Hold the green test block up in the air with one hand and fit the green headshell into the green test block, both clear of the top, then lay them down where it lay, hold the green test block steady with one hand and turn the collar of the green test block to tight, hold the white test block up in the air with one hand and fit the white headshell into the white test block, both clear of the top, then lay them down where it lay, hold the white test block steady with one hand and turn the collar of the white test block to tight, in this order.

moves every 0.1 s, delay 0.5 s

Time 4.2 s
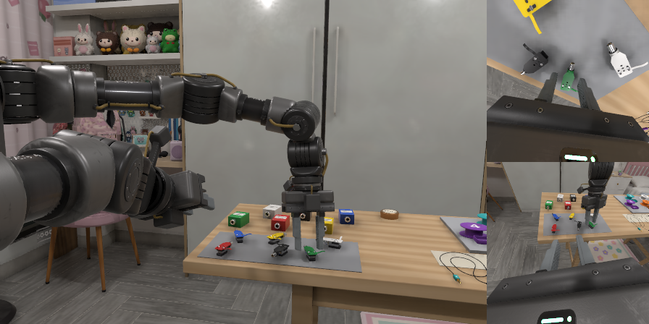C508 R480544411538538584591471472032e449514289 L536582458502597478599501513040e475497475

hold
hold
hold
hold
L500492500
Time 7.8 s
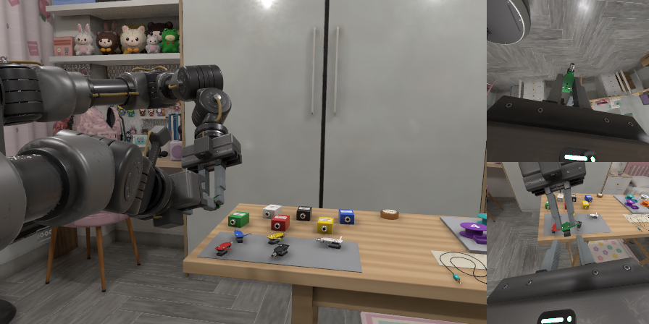C508 R480544412538538584591471472032e449515289 L484546423505577437591471471019e441491515

hold
R501501501
hold
R500500500500500500468
hold
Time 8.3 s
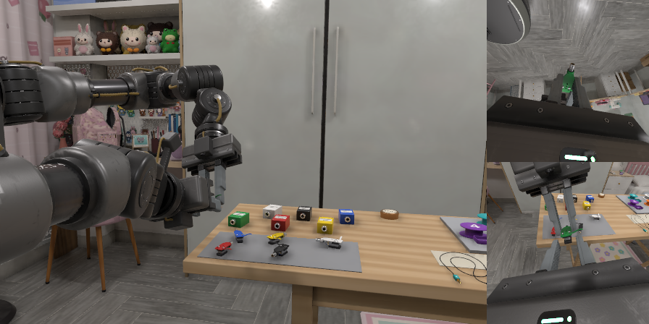C508 R483547418538537585592472471032e450517296 L484546423505577437591471471019e441491515

hold
hold
hold
hold
hold
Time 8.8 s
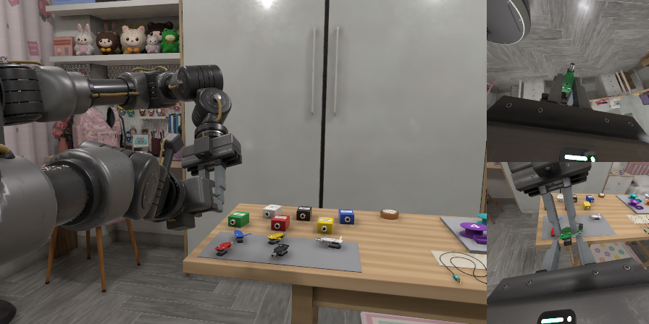C508 R484547419538537585592472471032e450517297 L484546423505577437591471471019e441491515

hold
L500500500500500500520
hold
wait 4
L499496503
L499490508
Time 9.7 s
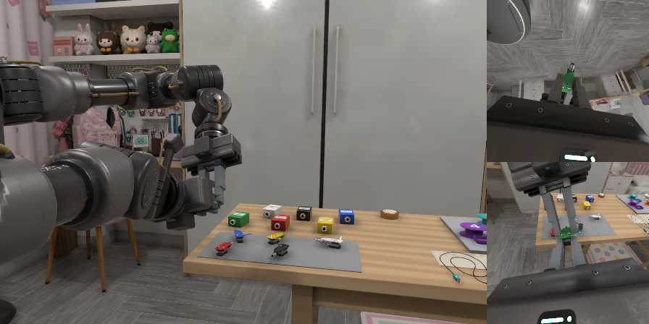C508 R484547419538537585592472471013e450517297 L484546423505577437591471471023e441491515

L498483514500500499500
L497478520500501498500
L494481530503508491517
L490489542506517480500
L487500550510524473500
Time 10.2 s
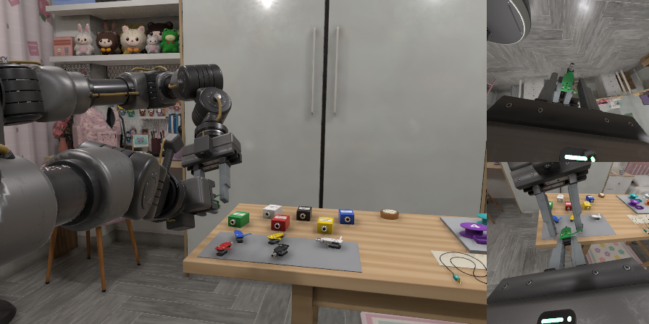C508 R484547419538537585592472471013e450517297 L484545424505578437591471471039e440491515

L485507554513527471500
L484510555516529473500
L484510555518530476500
L487507548517527481500
L490504535513521487500
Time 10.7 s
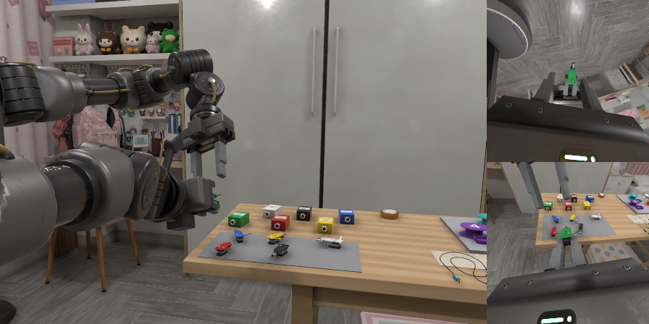C508 R484547419538537585592472471013e450517297 L481538439510579440579457456054e430491521

L493502525510516491500
L495502521508514493500
L495502521508514494500e492498501
Re500499499 L495501522509515494500e492490501
Re500500500 L496500522509516494500e493485501
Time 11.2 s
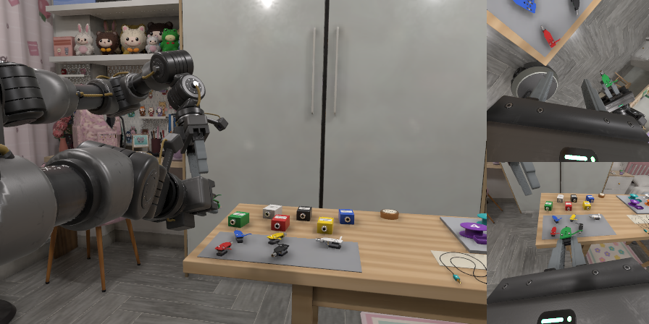C508 R483547419538537585592472471013e450517297 L474542465519587454527450418056e411495528

L497500522509518495500e494484500
L499499523509520495500e496482499
L500500523510523495500e499481499
L502500523510524495500e503480497
L506501523509526495500e508482496
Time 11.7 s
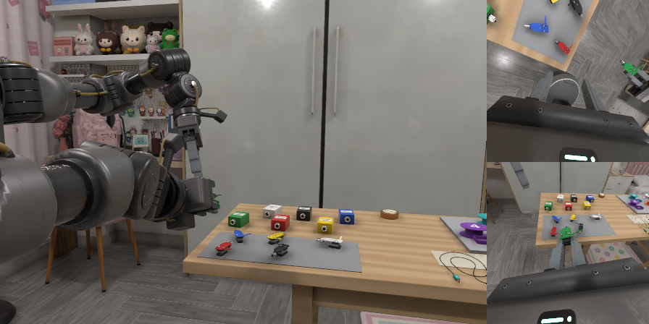C508 R483547419538537585592472472013e450517297 L472542476519590462498462408056e406494529

L509502522508528496500e513483495
L512504521507529497500e516486495
L513507518506527497500e518488494
L514508516505525497500e518490494
L516510515504524497500e520482491
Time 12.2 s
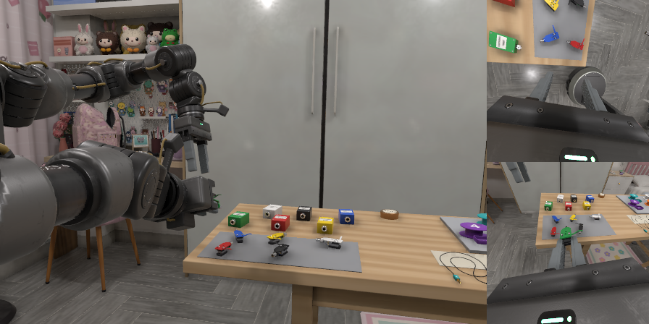C508 R483547419538537585592472471013e450517297 L472542488515594470459478411056e405485528

L517513515503525497500e521471487
L519516515503526497500e526468483
L522521519502529497500e533470478
L525530524502534496500e545473471
L525536528501538496500e551483467
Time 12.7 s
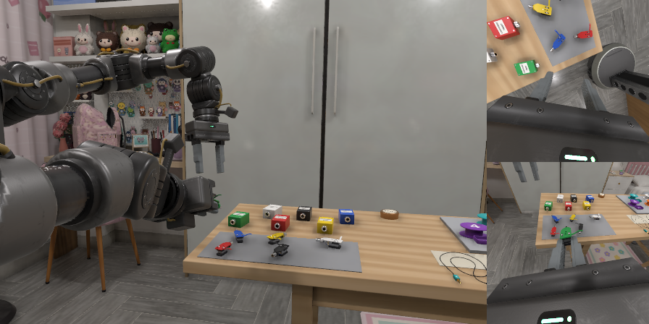C508 R484547419538537585592472471013e450517297 L478545498507596475422490438056e413478526

L521538529501538496500e550498469
L515535527501534497500e544509473
L509529523501528497500e534512479
L504521519500522498500e524512485
L501515514500516499500e517511490
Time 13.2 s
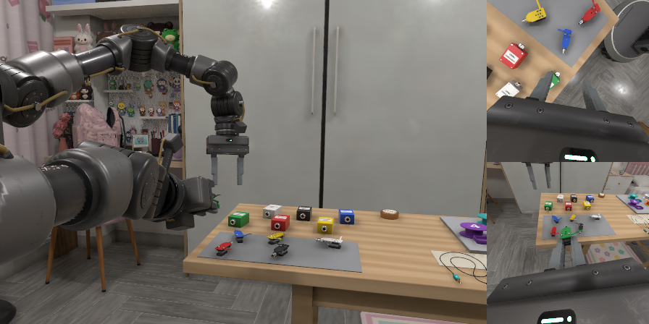C508 R483547419538537585591472471013e450517297 L490556508499597476401496486056e429464515

L500510509500510499500e510507494
Le504503498
hold
hold
hold
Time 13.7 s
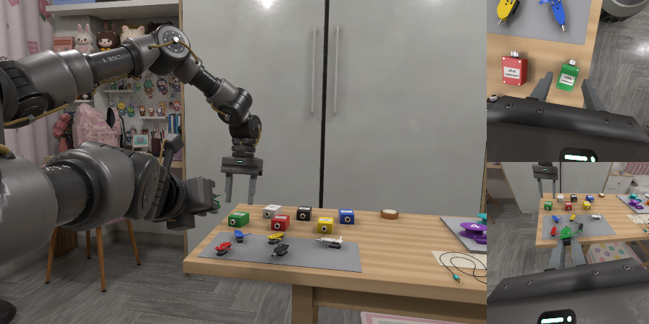C508 R484547419538537585592472471013e450517297 L496571519491597479407499537056e450467502

hold
L499512499
L498523497e508512497
L497526496
L498520495
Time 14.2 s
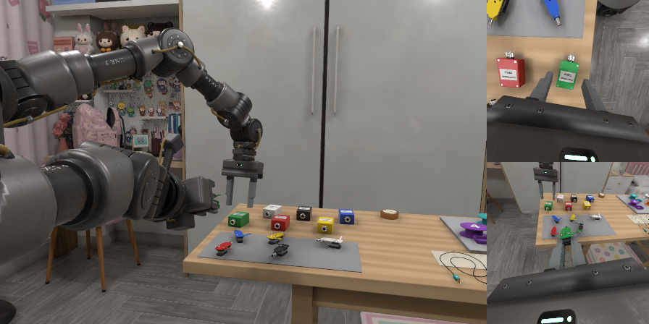C508 R483547419538537585592472471013e450517297 L496573520490597479410500543056e452469500

L498513496
L499508497
L499504499
hold
hold
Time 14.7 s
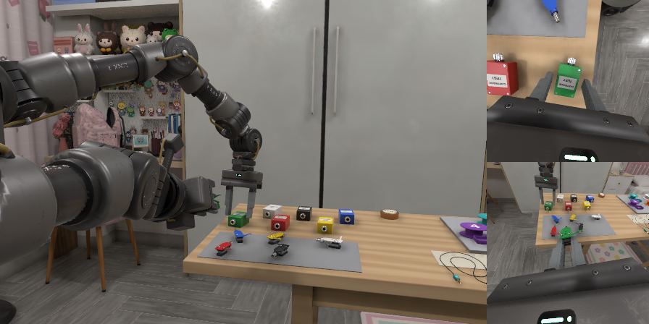C508 R484547419538537585592472471013e450517297 L495581519490597480409500542056e455473500

L500500500501500500460
L500500500501500500460
L500500500500500500460
L500499500500500500460
L500500500500500500490
L500500500500500500490
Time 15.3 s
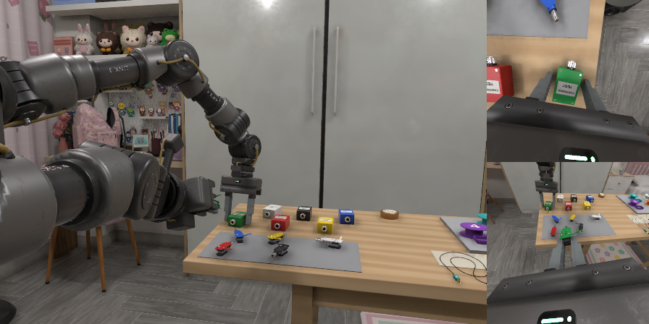C508 R484547419538537585592472471013e450517297 L495585518491597479409500542056e455475500

L499500499500500500490
hold
hold
L500500500
hold
hold
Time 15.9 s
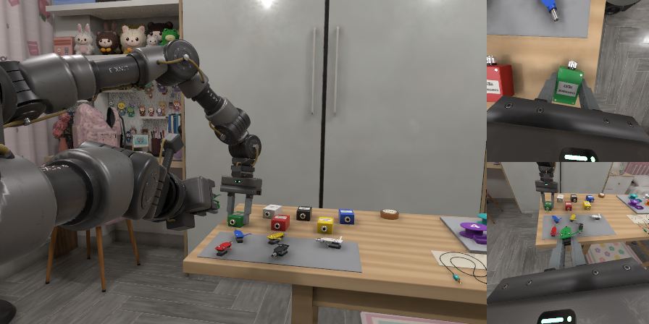C508 R483547419538537585592472471013e450517297 L495585518491598480409500542040e455475500

L500491500
L500482499
L501472495501501500500
R499499499 L501466489502501500500
L501462473505500498500
L499462456506500496500
L496469440502500495500
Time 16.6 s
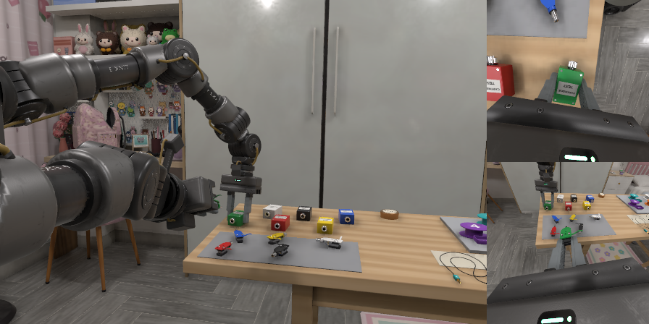C508 R484547419538537585592472471013e450517297 L495583519491598480409500542040e455474500

L494479431497499495500
L495490426490498495500
L498497424485499496500
L500498422480499497500
L501496422477498497500
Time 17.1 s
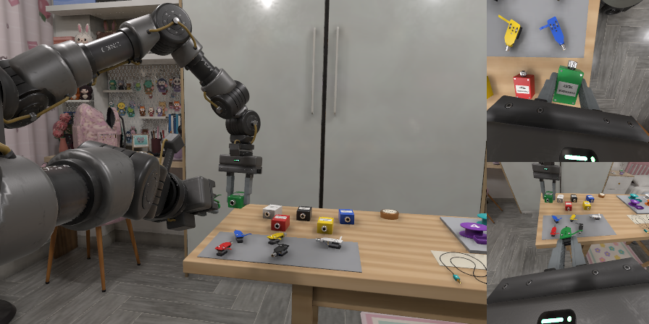C508 R484547419538537585592472471013e450517297 L495566505495599487410501543040e452456494

L501492430477498498500
R500500500 L502490439478498499500
R502501504 L502489453481498499500
R504503508 L502491468486498499500
R503504508 L502494483492499499500
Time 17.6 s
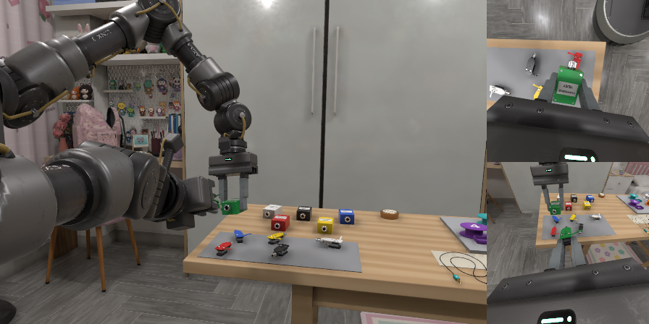C508 R484547419538537585592472471013e450517297 L493562467502594466409516539040e446448493

R502503506
L500499499499500500500
R500500501
hold
hold
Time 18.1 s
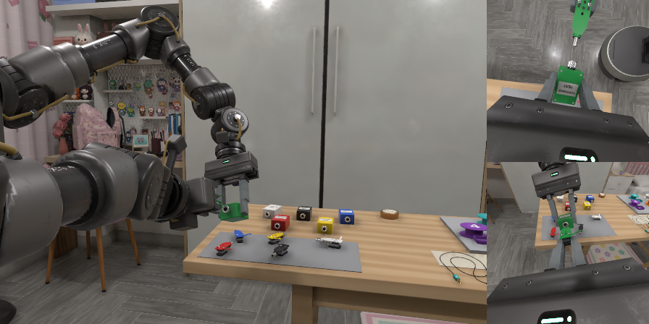C508 R485548421538537585592472472013e450518299 L494558443505579439408528529040e445456501

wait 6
R501500501
R502501503
R502501504501500499500
R502502505
R501502505
R501502504
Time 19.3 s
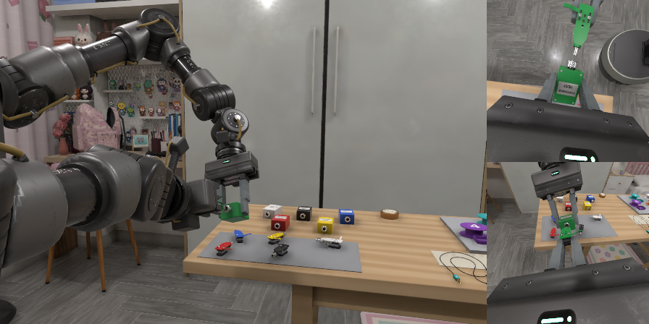C508 R485549422538537585592472471013e450518301 L494558442505578438409529528040e445457502

R501501502
R501500501
hold
hold
R501500503500500500500
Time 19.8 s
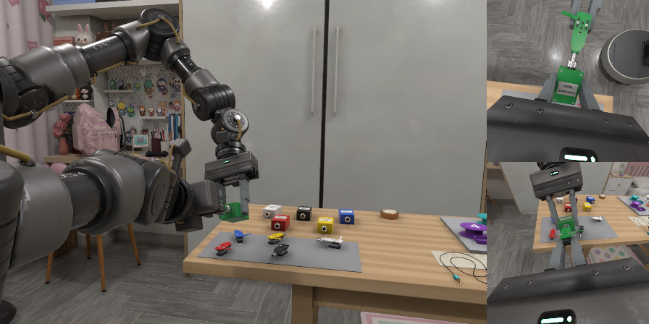C508 R486550425538536585591471471013e450519303 L494558442505578438408529528040e445457502

R502502505
R503502507
R503503507
R502502506
R502502505
L499499497
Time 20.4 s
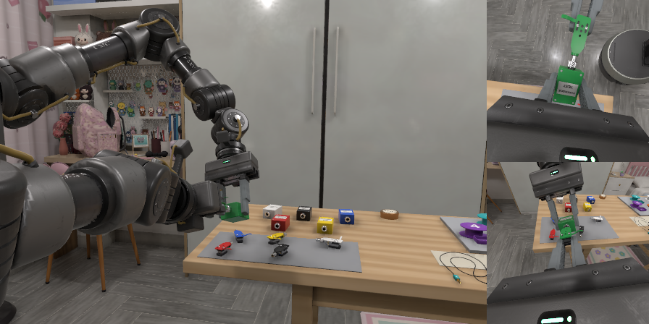C508 R486550425538536585591471472013e450519304 L494558442506578438408529528040e445457502

R501500502
R500499500
R499498498
R499498498
R499498498
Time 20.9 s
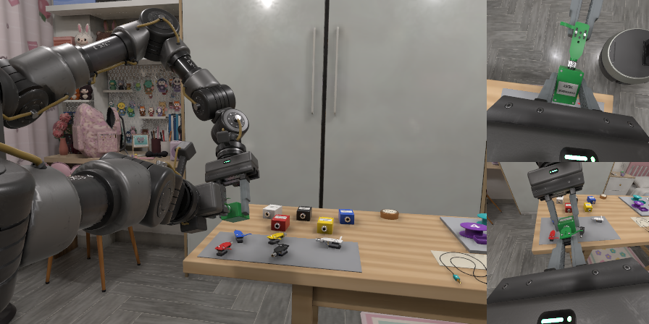C508 R487551428538536585592471472013e450520306 L494558443506579438408529528040e445457502

hold
R499499499
hold
hold
R500499500500500500519
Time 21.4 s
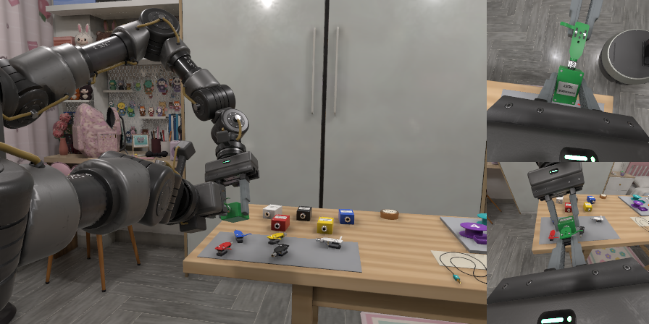C508 R487551427538536585591471472013e450520305 L494558442505578438409529528040e445457502

R500499499
R497496493
R493494485
R490489477501498500500
R487485473502494500495 L500499501
R486478476504483500500 L502500514502500498500
R485471481506472499500 L504502529505500496500
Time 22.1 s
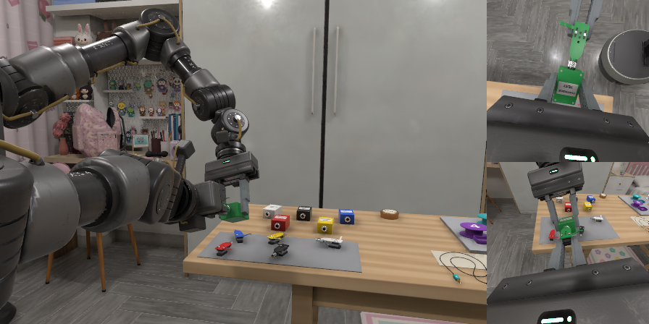C508 R487550427538537585591471471021e450519305 L494558442505578438408529528040e445458502

R483467483506464496500 L505504548508500495500
R480466482505462492500 L506507562511500495500
R477468480502461488500 L505508568512500496500
R476469478500461486500 L503509571513500498500
R477470476497462484500 L500510572514501501500
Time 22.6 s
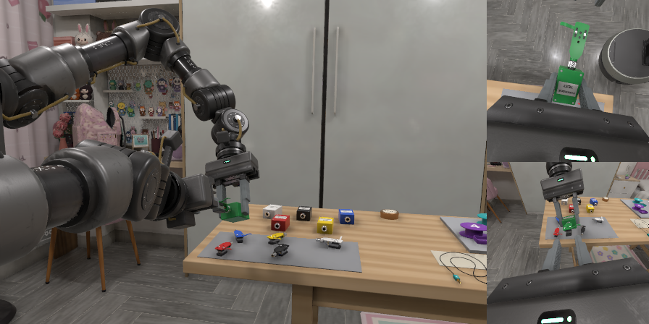C508 R482544416529534589594472480027e449516293 L494558444506579439409529529040e444457502

R478472475494464483500 L499511573514502503500
R482474476493468484500 L497514572514502506500
R485477478492472486500 L496516571514502509500
R490482482492479489500 L496523563513502512500
R494487487493485492500 L497529553511501513500
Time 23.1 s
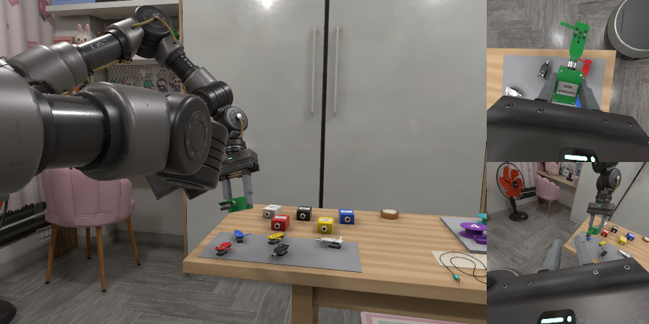C508 R472528407474530592583458537027e451500289 L497561474512588453411530534040e439455505

R498494493496492495500 L498532533507500509500
L499530516504500505500
L499524505
R499499499 L499516500
L499511499
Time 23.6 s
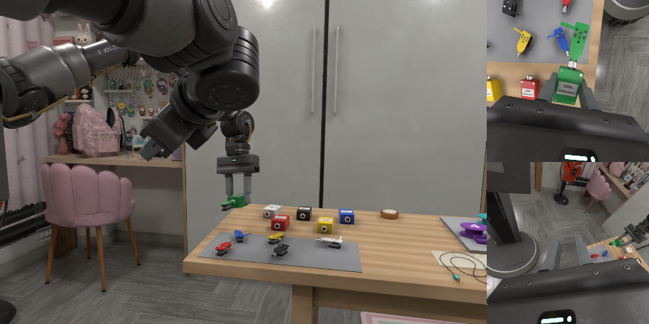C508 R463516395443550565541449575027e449472300 L496569509499597474410511542040e447460501

L499508500
L500504500
L500501499500500500513
hold
hold
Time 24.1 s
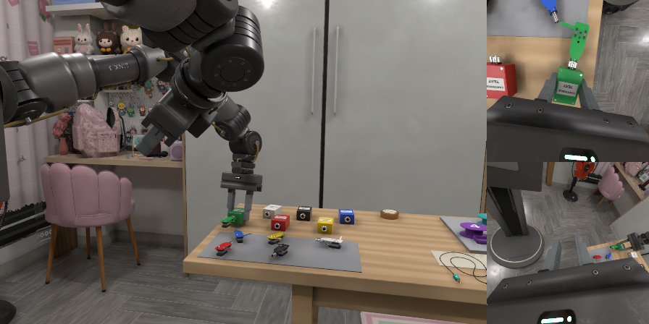C508 R463514394441555559534450580027e448467303 L495583519490598481410499543040e456473499

hold
L500500500
hold
hold
L500499500500500500460
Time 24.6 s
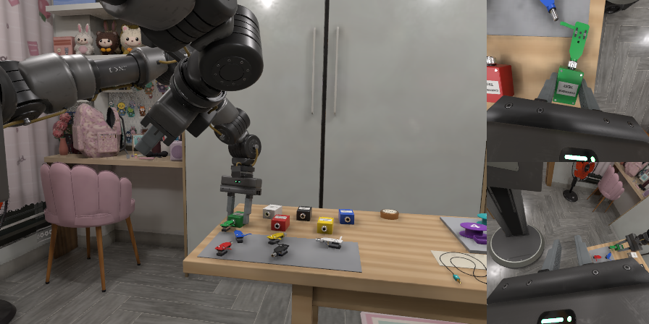C508 R463514394441555559534450580027e448467303 L495585518491598481410500543042e456475499

L500499500500500500460
L500500500500500500460
L500500500500500500460
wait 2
L500496500
L500488500
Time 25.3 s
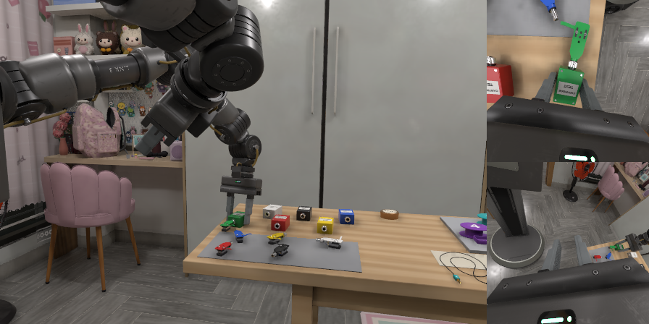C508 R463514394441555559534450580027e448467303 L495585519490598481410499543040e456475499

L500479497499500500500
L498471493498500500500
L497466482496500500500
L494464466492501501500
L491464450488502502500
L489465441486504501500
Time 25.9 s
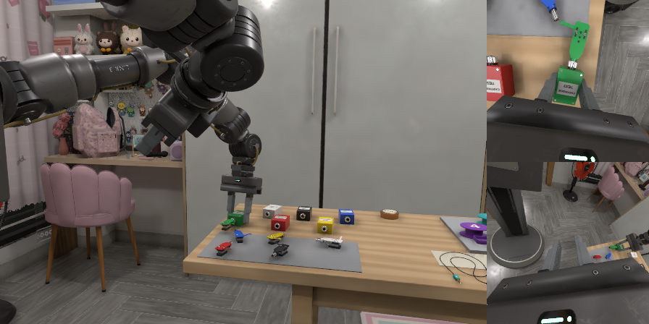C508 R463514394441555559534450580027e448467303 L495583519490598481410500543040e456473499

L487465436485506501500
L485467434485507501500
L484469434485508500500e482482502
L484470434486510499500e484486503
L483472433486511499500
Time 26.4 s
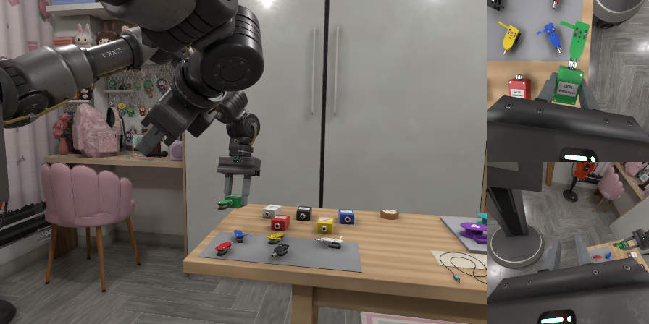C508 R463514394441555559534450580027e448467303 L493567506490595471410503544040e450459498

L483473432486512498500
L483476432486512498500
L483478431486512497500
L482480432486511497500
L482480432485511497500
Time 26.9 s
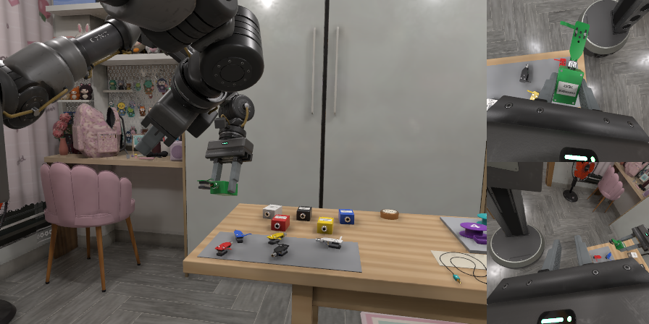C508 R463514394441555559534450580027e448467303 L486551474485586451416515552040e441447498

L482480432483510497500
L482480432482509498500
L483479436481507499500
L485479443482505500500
L488481455484502500500
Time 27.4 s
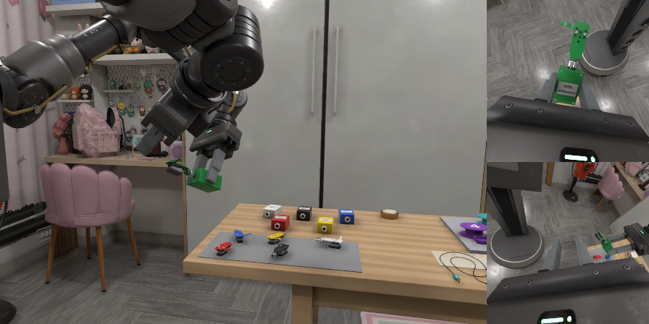C508 R463514394441555559534450580027e448467303 L477540440476573436429532563040e439445498

L491485467487501501500
L495490479491500501500
L498495491
hold
hold
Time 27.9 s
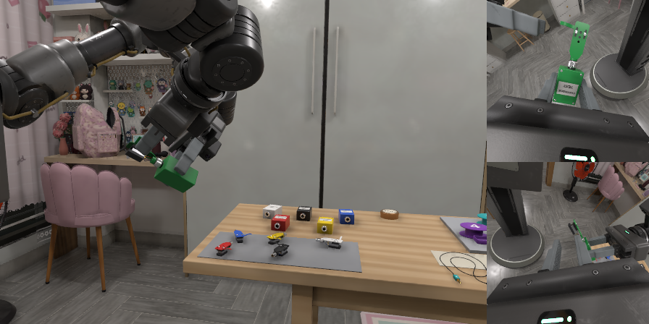C508 R463514394441555559534450580027e448467303 L468530407467553422439552561040e446452497

hold
L500500499
hold
hold
hold
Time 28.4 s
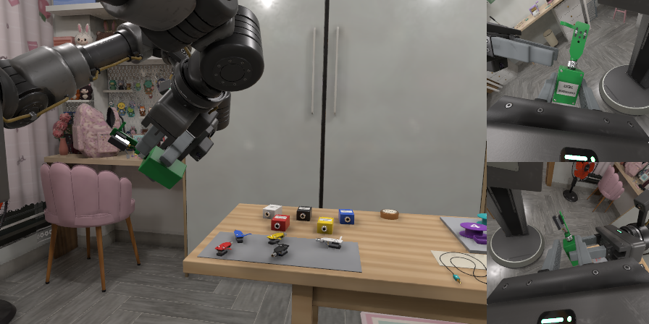C508 R463514394441555559534450580027e448467303 L465525398467543416439558554040e449456497

hold
R495504505496496499500
R490509509493493498500
R488510512492493498500
R490509510494495498500
R493506506
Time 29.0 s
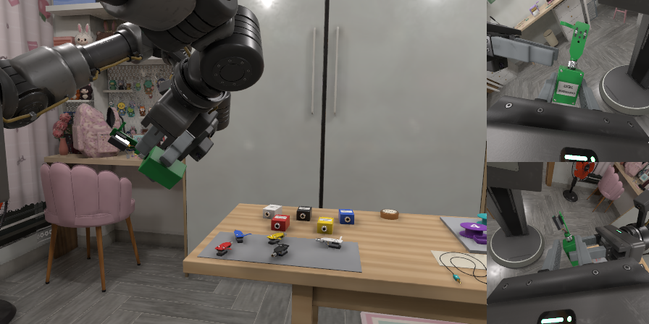C508 R463514394441555559534450580027e448467303 L465526398467543416439558554040e450456497

R495505502499499500473
hold
R498501501
R499500501
hold
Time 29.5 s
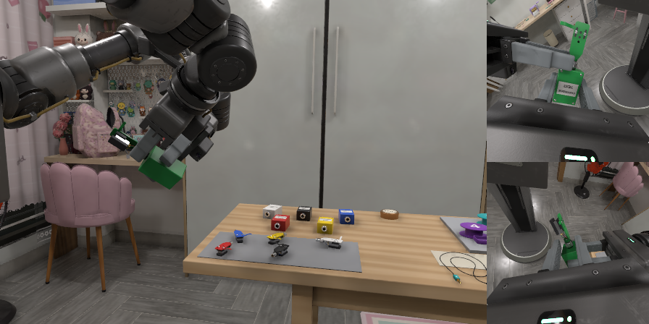C508 R459518398438562548525457587027e447463313 L465526398467543416439558554040e450456497

L501499500500500500500
R499500499501501500500
R499500500505505502500
R499500500511509504500
R499500500519514507500
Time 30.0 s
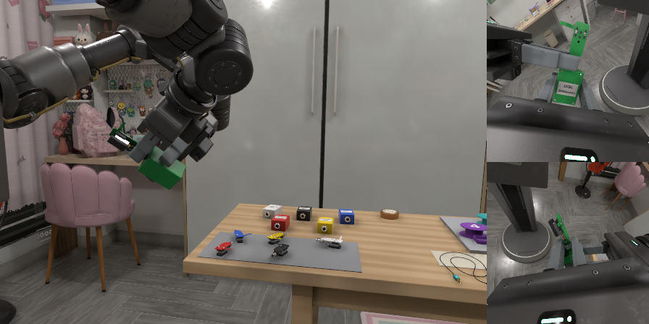C508 R458519399438562548525458587015e447464314 L465526398466543416439558554040e450456496

R500499500525518509500
R500499500528521510500
R500498500528522510500
R499498500528522510500
R499498500528521510500
